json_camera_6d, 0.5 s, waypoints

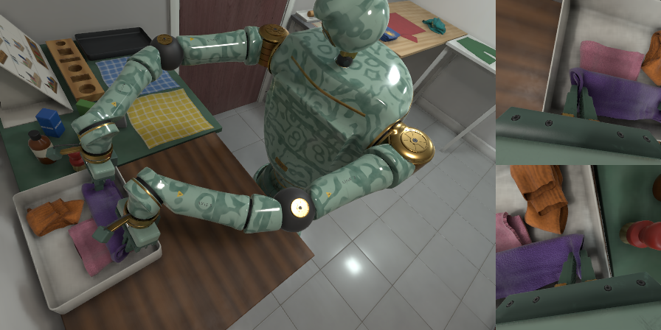R -417 53 724, -37 65 67, -58 -72 38, 10. L -285 190 624, -45 67 58, -59 -72 37, 6. Base. Camera 716, 21 -59 -78
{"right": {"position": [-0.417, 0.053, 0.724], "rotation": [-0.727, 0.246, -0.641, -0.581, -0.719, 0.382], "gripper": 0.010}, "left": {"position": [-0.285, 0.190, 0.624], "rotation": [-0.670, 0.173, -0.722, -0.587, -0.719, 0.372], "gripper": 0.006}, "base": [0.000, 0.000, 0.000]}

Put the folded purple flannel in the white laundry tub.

{"right": {"position": [-0.418, 0.056, 0.728], "rotation": [-0.726, 0.245, -0.642, -0.581, -0.719, 0.383], "gripper": 0.000}, "left": {"position": [-0.286, 0.193, 0.627], "rotation": [-0.668, 0.173, -0.724, -0.588, -0.719, 0.370], "gripper": 0.000}, "base": [0.000, 0.000, 0.000]}
